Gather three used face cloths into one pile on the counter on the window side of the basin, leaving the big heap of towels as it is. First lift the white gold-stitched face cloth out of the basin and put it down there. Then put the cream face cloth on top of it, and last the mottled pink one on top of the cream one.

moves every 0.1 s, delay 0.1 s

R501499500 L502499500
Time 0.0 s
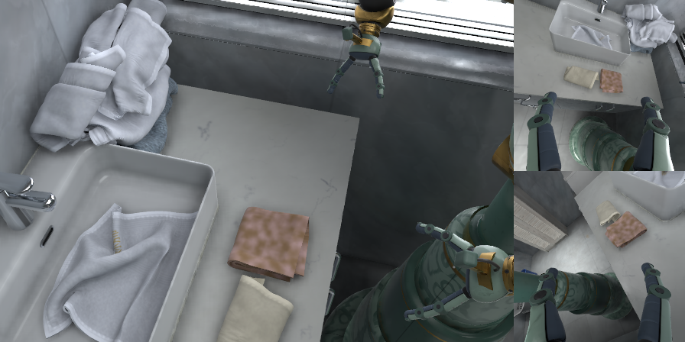C553 R545651409477558422426542553083t500451596i500549597e541565443 L547625313433566535524475594083t500550596i500451597e626625272

hold
R501500499
R500502497 L501500499
R498504496501500499500e505502504
R496506494501501498500e506503505
R494507492501501498500e506505505 L502499500
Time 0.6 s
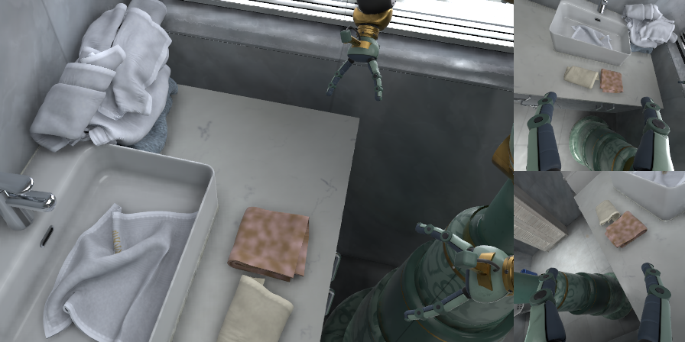C553 R543653408477559422427542553083t500450596i500549597e542566445 L547626313433566535524475594083t500550596i500451597e626625271

R492508491501501498500e506507505
R490509489501501498500e505506505
R488510486502501498500e505508505
R486510484503501498500e506511505
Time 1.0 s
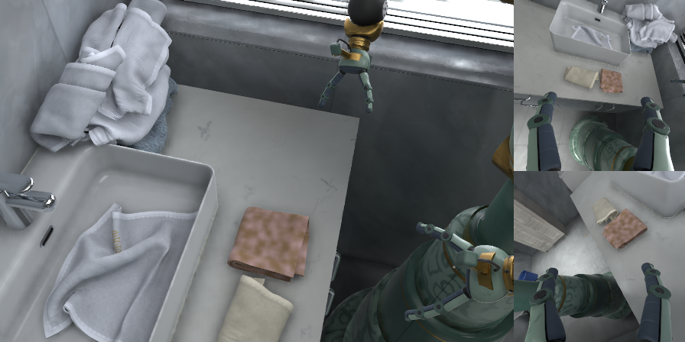C553 R538657403478561424429544556083t500450596i500549597e545569447 L547625313433566535524475594083t500550596i500451597e626625271

R483510482503501497500e505514504
R480509480503501497500e502515502
R476507478504501498500e501516502
R473505476504502499500e500516499
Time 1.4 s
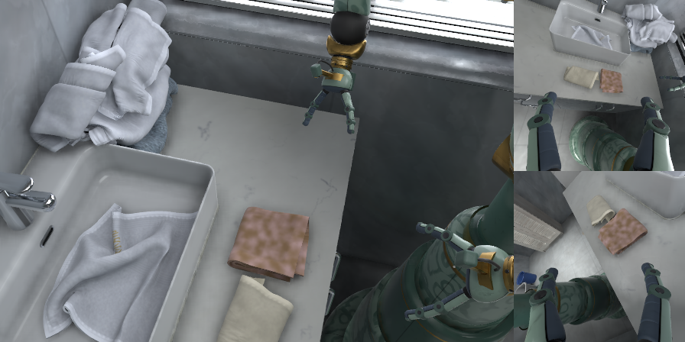C553 R531661396480565427432544558083t500450596i500549597e546575448 L547625313433566535524475594083t500550596i500451597e626625272

R470502474505502500500e496515497
R468498473506502501500
R466494473506503502500
R464490473506504502500
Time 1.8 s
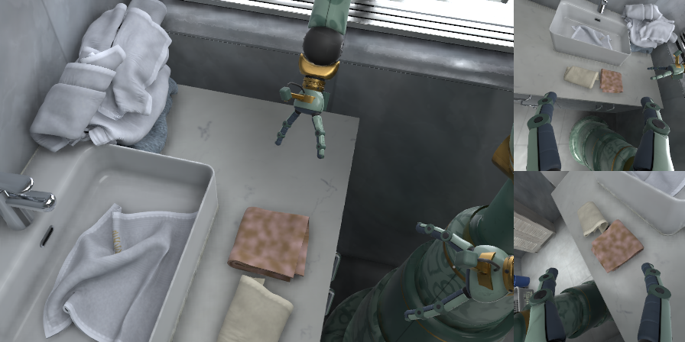C553 R516662385477571433434539564083t500450596i500549597e544582446 L547626313433566535524475594083t500550596i500451597e626625272

R462484474507505503500e487511490
R461479476507506505500e484504488
R461474478507507506500e483500486
R461469480507507507500e484499486
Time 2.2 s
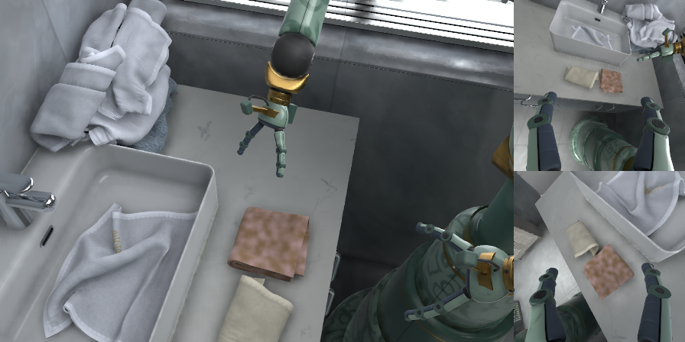C553 R497654373467576444438527574083t500450596i500549597e538584441 L547625313433566535524475594083t500550596i500451597e626625272

R463466482507508508500e484496486
R466463485506509509500e485493486
R470461487505509509500e487490488
R474462490504509508500e488490488
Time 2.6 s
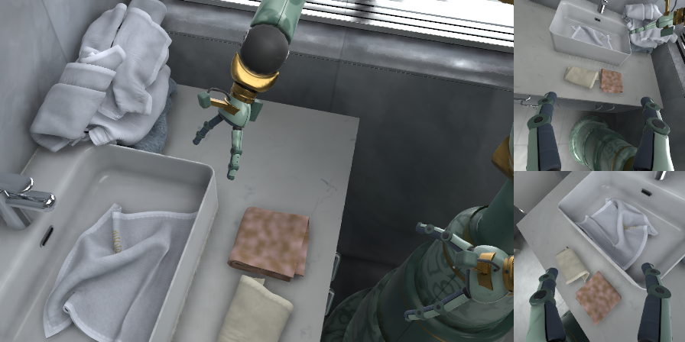C553 R483641367453576455445514582083t500450596i500549597e531581436 L547625313433566535524475594083t500550596i500451597e626625272

R477463493504509508500e490491489
R480465495503508508500e492492491
R484469496502507507500e493489493
R489473497501507506500
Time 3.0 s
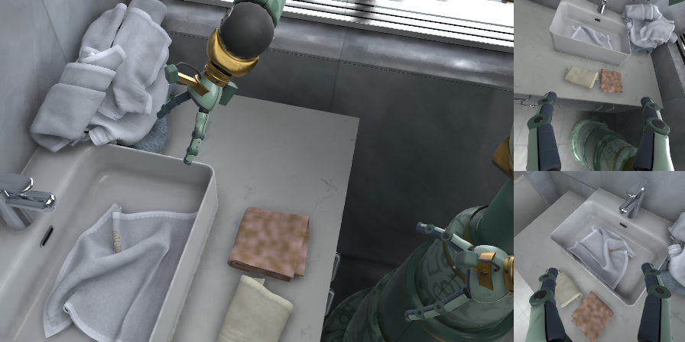C553 R472625364439572466455504589083t500450596i500549597e528577432 L547626313433566535524475594083t500550596i500451597e626625272

R492478499501505505500
R495485499501503503500
R498491500500502502500
R501497500500501501500
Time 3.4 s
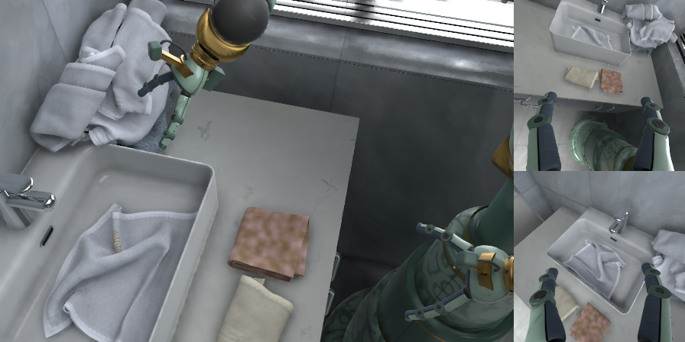C553 R468617364433568471461500592083t500450596i500549597e527576431 L547625313433566535524475594083t500550596i500451597e626625272

R502499500
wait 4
R502499500
R503499500
hold
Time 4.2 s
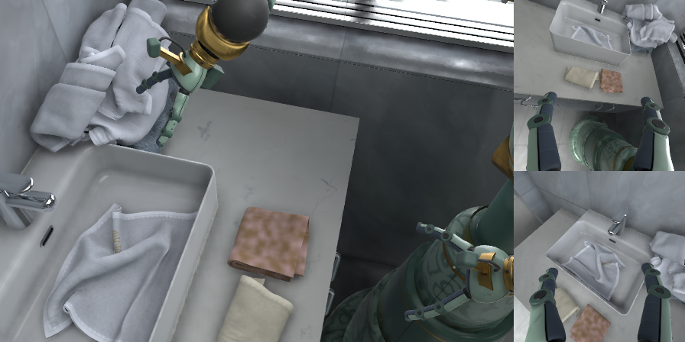C553 R468617364433568472461500592083t500450596i500549597e527576431 L547625313433566535524475594083t500550596i500451597e626625272

hold
hold
R501500500 L501501500
R501504500e499509499 L501505500e499503497
R502510500e500519500 L502510500e499508495
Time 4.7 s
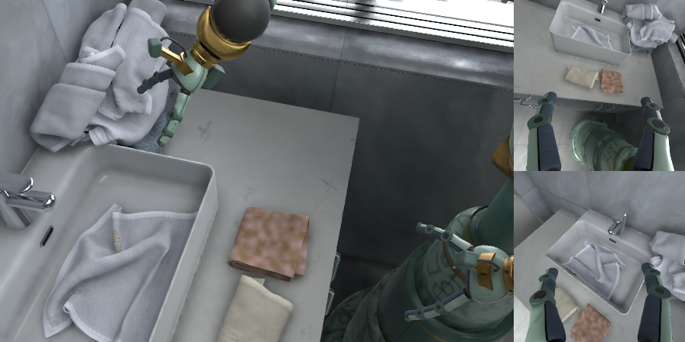C553 R468618364433568472461500592083t500450596i500549597e527577431 L547627313433566535524475594083t500550596i500451597e626626271

R502515500e500526500 L502515500e499513495
R501519500e500528500 L501520500e500516496
R501524500e499529499 L501524500e501518498
R502524500e499528499 L501524500e501519498
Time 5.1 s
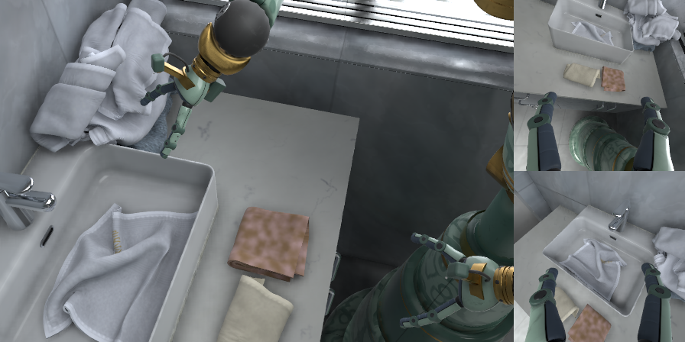C553 R468626364433568472461500592083t500450596i500549597e528589431 L547634313433566535524475594083t500550596i500451597e626632270

R502522500e499527499 L502522500e500519498
R501520500e499526499 L502520500e499519498
R501518499e499525499 L501518500e498519498
R502518499e499524499 L501519500e498519498
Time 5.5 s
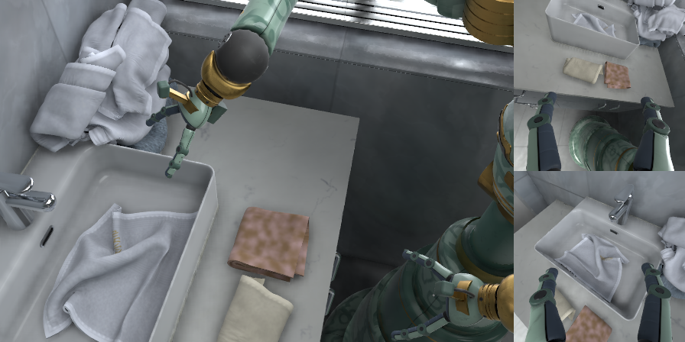C553 R468637364433568472461500592083t500450596i500549597e528600431 L547645313433566535524475594083t500550596i500451597e627641269

R502520500e499525499 L501521500e499520498
R501521500e499526499 L501521500e499520498
R501519500e499524499 L501519500e498520498
R502519500e499524499 L502519500e499520498
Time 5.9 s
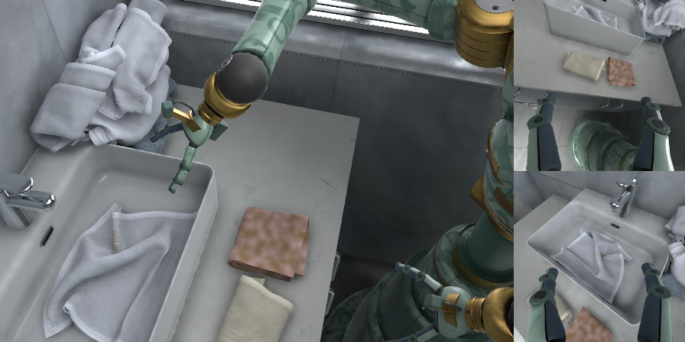C553 R468646364433568472461500592083t500450596i500549597e528611431 L547654313433566535524475594083t500550596i500451597e626650268

R502519500e499525499 L502520500e499520498
R501519500e499525499 L501520500e498520498
R501519500e499525499 L501519500e498520498
R501519500e499525499 L501520500e499520499
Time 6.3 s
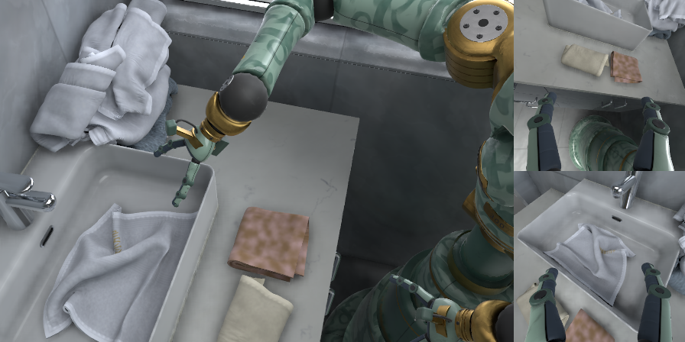C553 R468654364433568472461500592083t500450596i500549597e528622432 L547662313433566535524475594083t500550596i500451597e626659267

R501519500e499524499 L501520500e499519498
R502519500e499525499 L501520500e498518496
R502520500e499527499 L501521500e498519496
R501518500e499527499 L501521500501500499500e497521498
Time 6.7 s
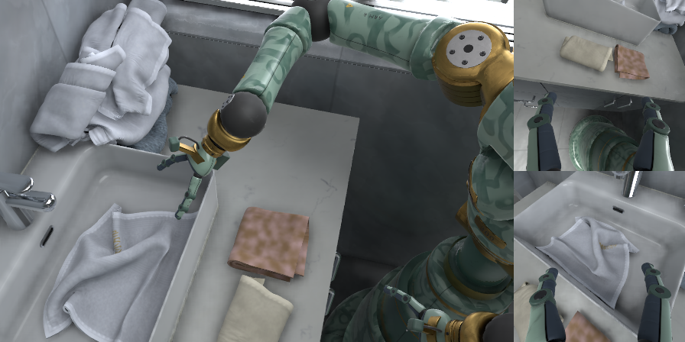C553 R469663364433568472461500592083t500450596i500549597e528633432 L547672313433566535524475594083t500550596i500451597e625667266

R501513500e499525499 L500516499e495521498
R502508500e499520499 L500510499e496514498
Re500512499 L501504500
hold
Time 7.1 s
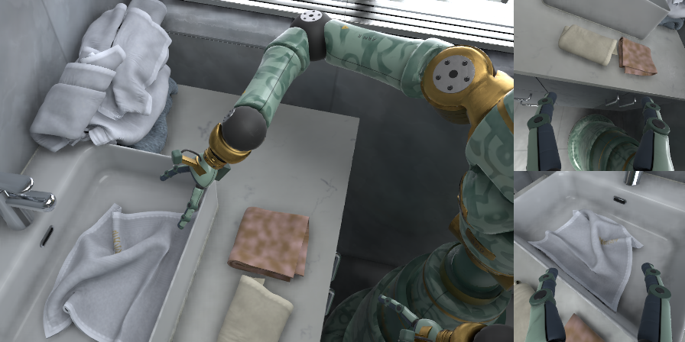C553 R469668364433568472461500592083t500450596i500549597e528641432 L547678313434566535524474594083t500550596i500451597e624673265

R501500500
hold
hold
R489507493501501497500
R477515486503501493500
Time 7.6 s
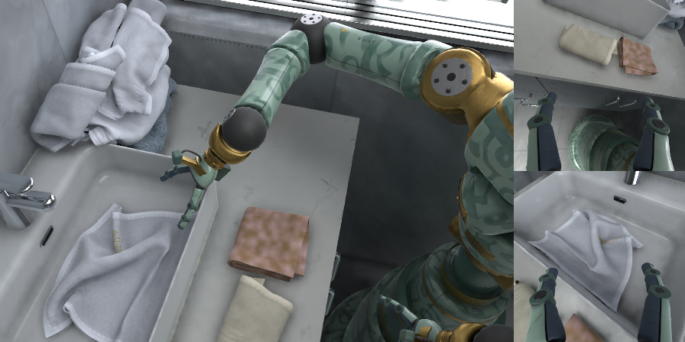C553 R467669363434569472462500592083t500450596i500549597e526643430 L547678313434566535524474594083t500550596i500451597e624673265

R471521482504501492500
R471524482503502493500
R474527484502502494500
R477531487502501495500
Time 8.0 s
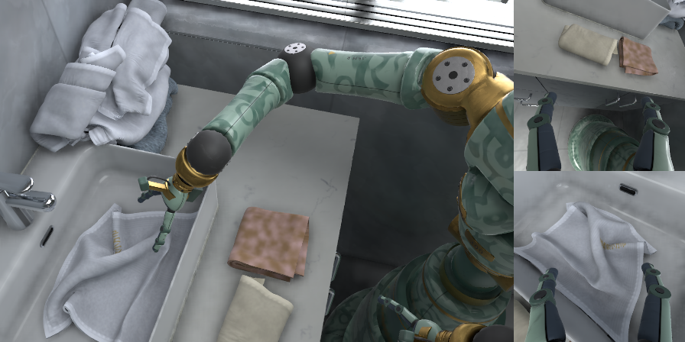C553 R455679356441577477464500593083t500450596i500549597e519650414 L547678313434566535524474594083t500550596i500451597e624673265

R482536491
R487537494501500499500
R492531496
R495523498
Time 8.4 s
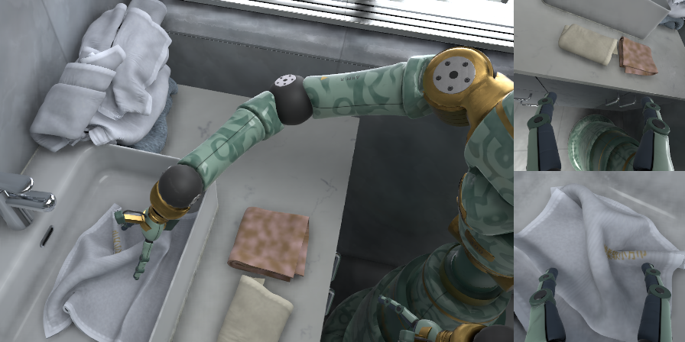C553 R448694352444580478464500593083t500450596i500549597e518656404 L547678313434566535524474594083t500550596i500451597e624673265

R498512500
R501503500
hold
hold
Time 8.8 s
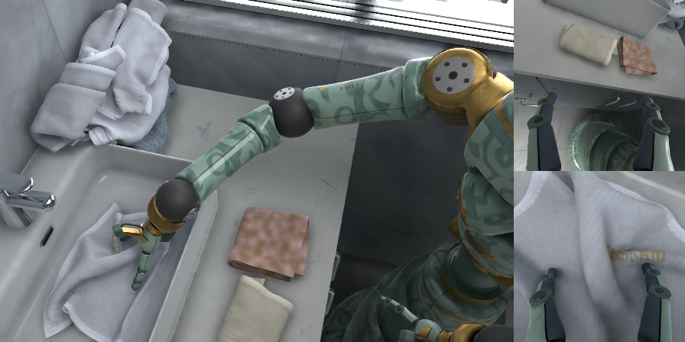C553 R447699352444580478464500593083t500450596i500549597e518657402 L547678313434566535524474594083t500550596i500451597e624673265

hold
hold
R500499500
hold
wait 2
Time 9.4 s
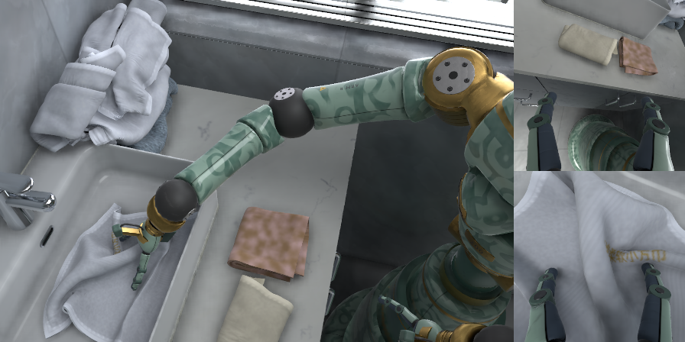C553 R446699352444580478464500593083t500450596i500549597e518657402 L547678313434566535524474594083t500550596i500451597e624673265

Rt500506500i500487500
R501499501t500512503i500478502
Rt500528505i500463500
Rt500534502i500464497
Rt500532499
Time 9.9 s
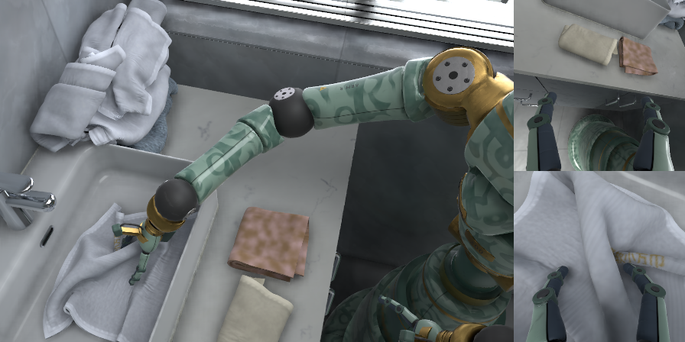C553 R446699352444580478464500593035t500472601i500518598e518657402 L547678313434566535524474594083t500550596i500451597e624673265

Rt500522496
Rt500513495
hold
hold
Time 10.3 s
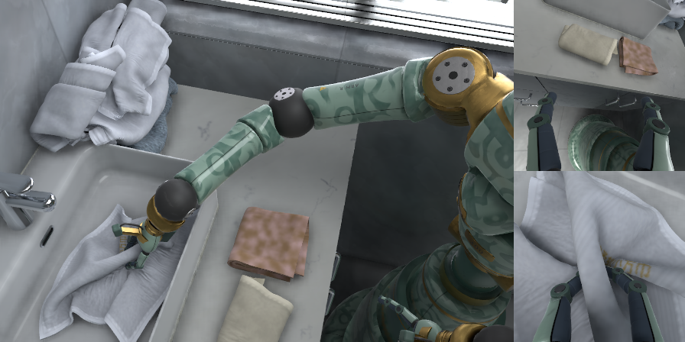C553 R446699352444580478464500593003t500492597i500506596e518657402 L547678313434566535524474594083t500550596i500451597e624673265

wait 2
R501497500 L501498500
R501491500e502497495 L501493500e500492500
R501484500e505495493 L501485501e500483500
R502479500e506491492 L502479501e500478499
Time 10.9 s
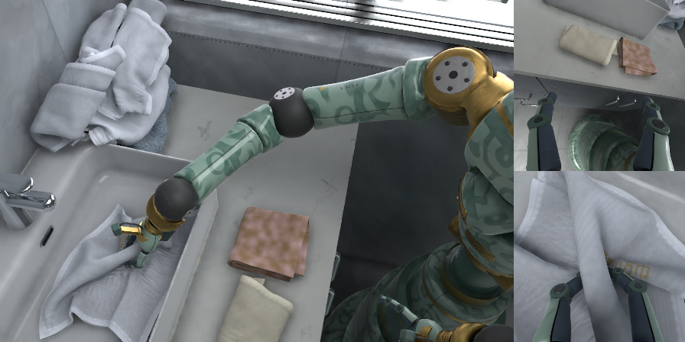C553 R446696352444580479464500593003t500493597i500506596e519656401 L547676313434566535524474594083t500550596i500451597e624670265

R502474500e505489492 L502475500e498477498
R501474500e504487492 L501475500e497477499
R501478500e504486493 L501478500e499478500
R501480501e504485493 L501480500e500479500
